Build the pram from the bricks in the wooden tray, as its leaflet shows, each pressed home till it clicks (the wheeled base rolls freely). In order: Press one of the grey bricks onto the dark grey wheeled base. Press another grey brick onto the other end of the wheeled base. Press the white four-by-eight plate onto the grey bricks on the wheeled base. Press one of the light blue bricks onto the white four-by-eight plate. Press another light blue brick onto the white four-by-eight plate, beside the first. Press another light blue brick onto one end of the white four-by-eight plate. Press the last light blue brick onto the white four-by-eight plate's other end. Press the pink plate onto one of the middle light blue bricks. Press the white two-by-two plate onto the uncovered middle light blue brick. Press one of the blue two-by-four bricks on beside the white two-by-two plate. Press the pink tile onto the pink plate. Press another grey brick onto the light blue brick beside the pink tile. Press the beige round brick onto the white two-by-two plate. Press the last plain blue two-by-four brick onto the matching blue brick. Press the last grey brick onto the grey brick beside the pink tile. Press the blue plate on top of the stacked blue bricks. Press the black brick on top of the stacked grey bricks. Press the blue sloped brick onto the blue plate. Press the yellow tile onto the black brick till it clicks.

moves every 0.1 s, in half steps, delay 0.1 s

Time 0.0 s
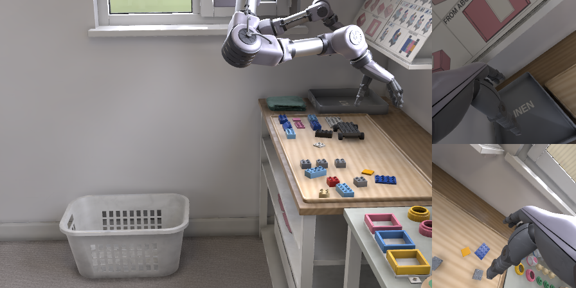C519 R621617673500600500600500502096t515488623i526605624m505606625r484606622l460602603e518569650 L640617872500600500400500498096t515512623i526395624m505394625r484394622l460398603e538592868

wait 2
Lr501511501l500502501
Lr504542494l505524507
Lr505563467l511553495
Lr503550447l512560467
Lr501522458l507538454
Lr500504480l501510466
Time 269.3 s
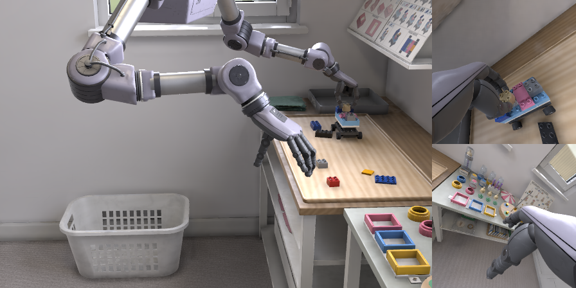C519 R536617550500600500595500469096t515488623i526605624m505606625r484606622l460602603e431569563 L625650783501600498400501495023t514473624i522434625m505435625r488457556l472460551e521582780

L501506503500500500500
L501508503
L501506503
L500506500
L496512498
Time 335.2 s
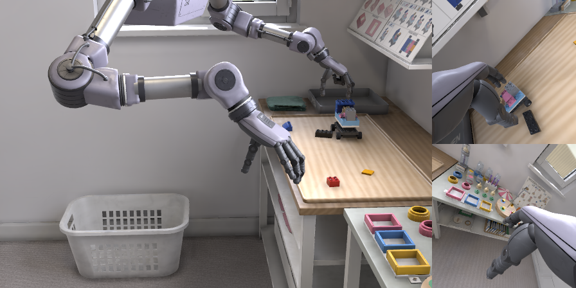C519 R529617541500600500595500469096t515488623i526605624m505606625r484606622l460602603e423569554 L610638772500600500403500524076t515499624i525408625m505408625r489460566l473463560e509566787

L472594515500506500500
L480590512500504500500
L489574508
L496556504
L489552499m500493501
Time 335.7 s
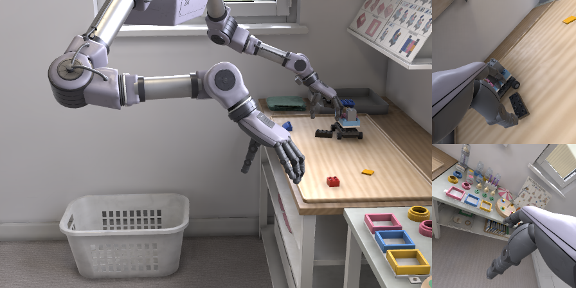C519 R529617541500600500595500469096t515488623i526605624m505606625r484606622l460602603e423569554 L604659777503600499404503529073t515499624i525408625m505414624r489460566l473463560e507577778

Lm500489503
L498502495499500502500t500498500i500503500m500490504
Lm500490504
Li500502500m500495502
hold
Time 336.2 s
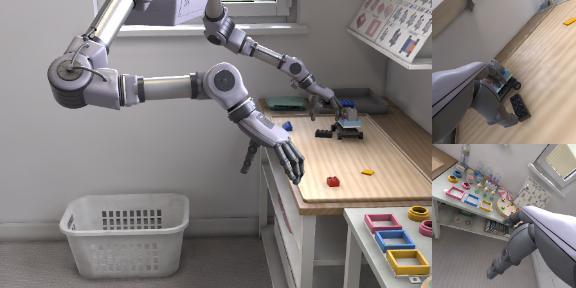C519 R528617541500600500595500468096t515488623i526605624m505606625r484606622l460602603e423569554 L604660776511599498405511530074t515497624i524410625m505408626r489460566l473463560e505577779

hold
L498500499m500499500
L498500499m500500499
L498500499m500501499
Lm500502499
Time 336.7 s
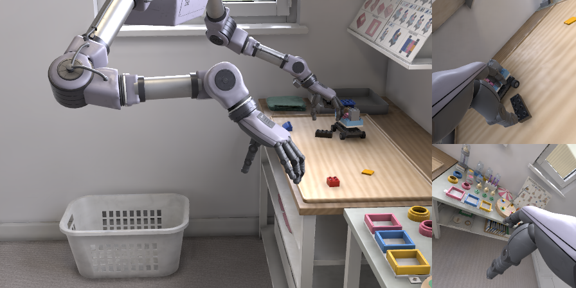C519 R529617541500600500595500469096t515488623i526605624m505606625r484606622l460602603e423569554 L605660776508600498405508530074t515497624i524410625m505406626r489460566l473463560e506577779

Lm500502500
L498496499m500502500
L491492500501500503500m500502500
L482486500501500507500
L476482499502500510500
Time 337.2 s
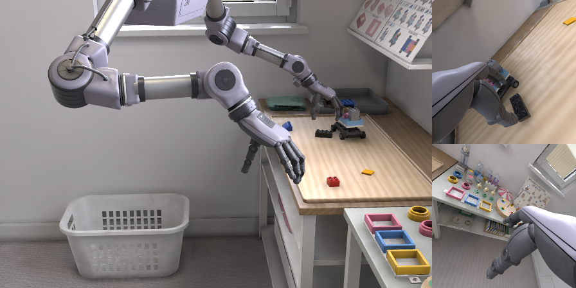C519 R529617541500600500595500469096t515488623i526605624m505606625r484606622l460602603e423569554 L604659776507600499405507530072t515497624i524410625m505409626r489460566l473463560e505576779

L473478500502500510500
L474482498502500510500
L480486499
L489492499501500503500
hold
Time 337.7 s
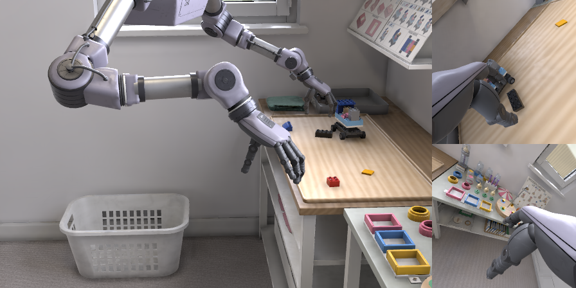C519 R529617541500600500595500469096t515488623i526605624m505606625r484606622l460602603e423569554 L597654776499600500405499530072t515497624i524410625m505410626r489460566l473463560e502570785

hold
hold
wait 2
L499500502
hold
hold
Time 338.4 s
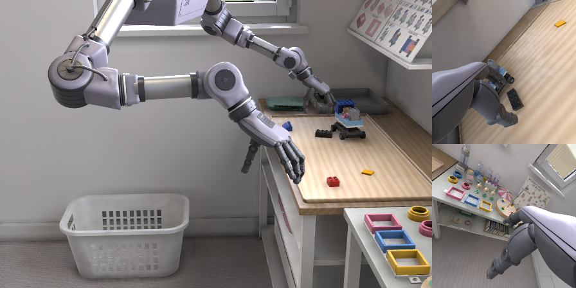C519 R529617541500600500595500469096t515488623i526605624m505606625r484606622l460602603e423569554 L597654776498600501405498530072t515497624i524410625m505410626r489460566l473463560e501570786

hold
Li500499500m500501500
Lt500503501i501495501m500513497
Lt500509500i501490500m500534481
Lt500513499i501488499m500540463
Lt500512498i501491498m500531459
Li500495499m500513472
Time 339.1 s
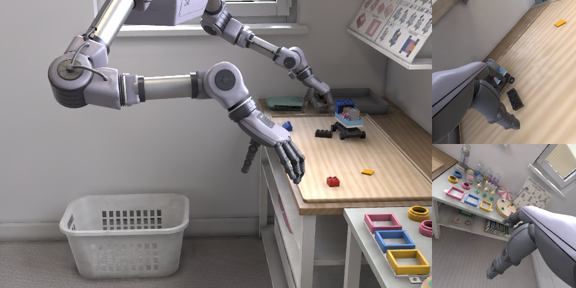C519 R529617541500600500595500469096t515488623i526605624m505606625r484606622l460602603e423569554 L597654776498600501405498530069t515508624i526398625m505449597r489460566l473463560e501569786

hold
Lm500501494
Lm500500496
Lm500500497
hold
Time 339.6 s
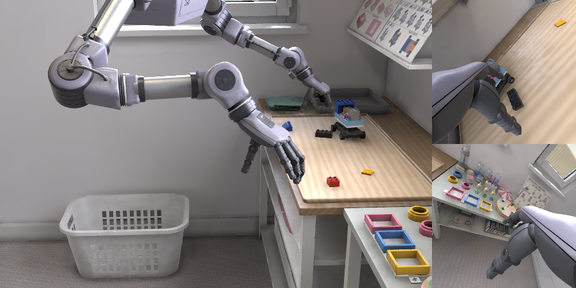C519 R529617541500600500595500469096t515488623i526605624m505606625r484606622l460602603e423569554 L597654776498600501405498530071t515512623i526395624m505457575r489460566l473463560e501569786

hold
L502500501500486500500t500494501i499504501
L502500501500470500500t500490501i499509501
L503502499500464500500t500488501i499511501
L504502500500464500500t500489500i499511500
L506502501500464500500t500489500i499510500
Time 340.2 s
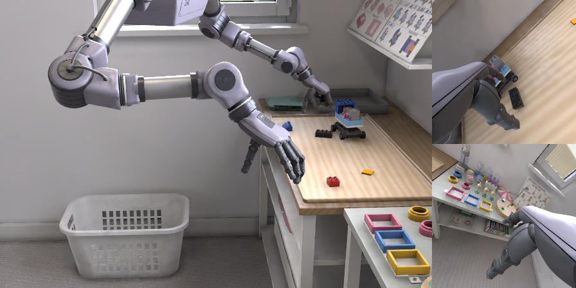C519 R529617541500600500595500469096t515488623i526605624m505606625r484606622l460602603e423569554 L597654776498600500401498513057t515503624i525404626m505457575r489460566l473463560e499572784

L504504500501462498500t500489500i499510500
L504506500501462498500t500489500i499510500
L504506500500464500500t500494500i500505500
L504504500500464500500t500496500i500505500
L504506500500464500500t500498500i500504500
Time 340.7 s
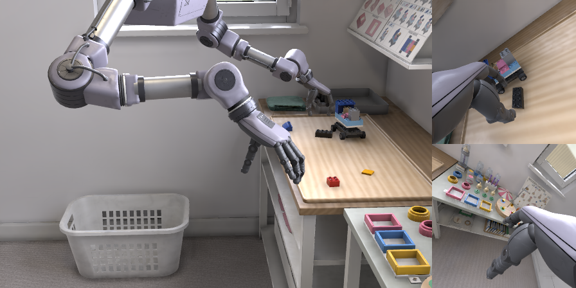C519 R529617541500600500595500469096t515488623i526605624m505606625r484606622l460602603e423569554 L598655776498600499402498479034t515487624i524419626m505457575r489460566l473463560e498579777

L503508499503464499500
L504506500503464499500i500503500
L504506500500464500500t501488499i499513498m500500497r500500498l500500498
L504506500500464500500t500498500i500501500m500500499r500500501l500499500
L504506500500464500500i500497500r500500501l500500501
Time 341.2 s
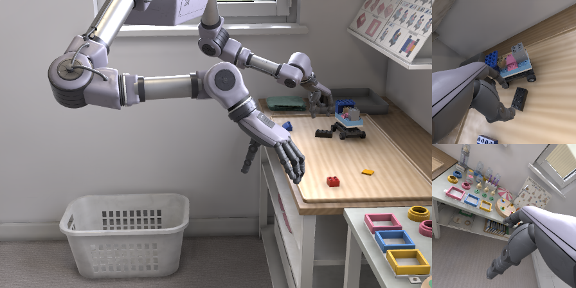C519 R529617541500600500595500469096t515488623i526605624m505606625r484606622l460602603e423569554 L599657776499600499415499447026t515483624i523426625m505457574r489460565l473463559e500586769

L504508500502464501500m500500501r500500501l500500501
L504508500502464501500m500500501
L505508498500464500500
L504508500502464501500
L504508502502464501500
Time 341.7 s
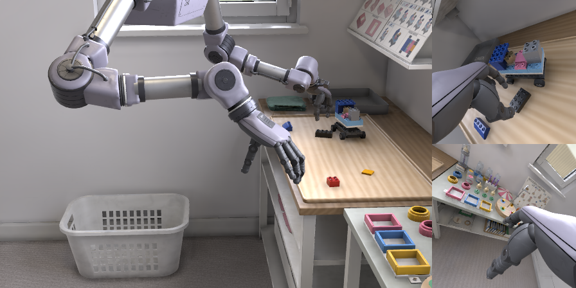C519 R529617541500600500595500469096t515488623i526605624m505606625r484606622l460602603e423569554 L601659776499600499438499422028t515483624i523424625m505457574r489460566l473462560e505591760

L504508500502466501500
L504510500502464501500
L504512500501464498500
L504514500501466498500
L504518502502468501500
